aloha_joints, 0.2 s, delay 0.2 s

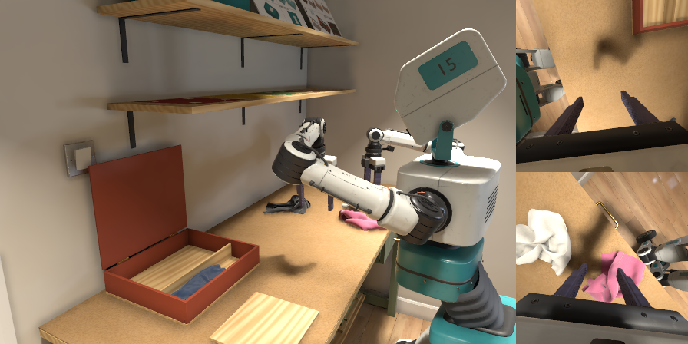R joints 106 73 -93 102 98 -101 -20, 417 -399 105, -2 2 -100, -76 65 3, 71. L joints 118 32 -93 102 117 -89 -10, 411 78 192, 2 -14 -99, 99 16 0, 90. Torso joints 253. Base. Camera -179 1092 596, 62 -75 -25, -77 -63 -1
[2.058, 0.559, -1.621, 1.782, 2.047, -1.549, -0.172, 0.71, 1.843, 1.275, -1.626, 1.782, 1.718, -1.761, -0.345, 0.55, 0.253, 0.000, 0.000, 0.000]

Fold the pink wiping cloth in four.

[2.056, 0.560, -1.623, 1.786, 2.045, -1.545, -0.170, 0.71, 1.817, 1.324, -1.675, 1.813, 1.697, -1.683, -0.096, 0.49, 0.255, 0.000, 0.000, 0.000]
